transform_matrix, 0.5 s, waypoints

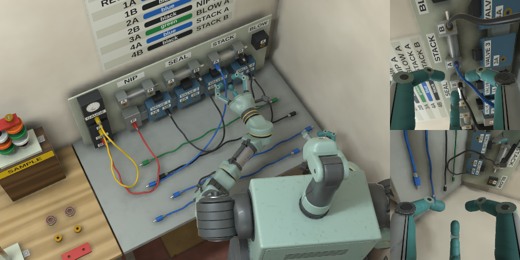R 466 -164 139, 88 24 -42, 47 -23 85, 42, tips 0 -29 133, 25 15 133, -25 14 133. L 665 108 222, 93 37 -3, 10 -33 -94, 42, tips 0 29 133, 25 -15 133, -25 -15 132. Base. Camera -430 302 1761, 51 -4 -86, -8 -100 -1
right matrix: -0.102 0.471 0.876 0.466 0.944 -0.233 0.235 -0.164 0.315 0.851 -0.421 0.139; gripper: 0.042; thumb: 0.000 -0.029 0.133; index: 0.025 0.015 0.133; middle: -0.025 0.014 0.133
left matrix: 0.353 0.101 0.930 0.665 -0.872 -0.326 0.366 0.108 0.340 -0.940 -0.027 0.222; gripper: 0.042; thumb: 0.000 0.029 0.133; index: 0.025 -0.015 0.133; middle: -0.025 -0.015 0.132
base: 0.000 0.000 0.000

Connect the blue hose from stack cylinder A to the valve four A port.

right matrix: -0.102 0.471 0.876 0.465 0.944 -0.233 0.235 -0.164 0.315 0.851 -0.421 0.139
left matrix: 0.146 -0.140 0.979 0.547 -0.930 -0.358 0.087 0.083 0.339 -0.923 -0.182 0.240
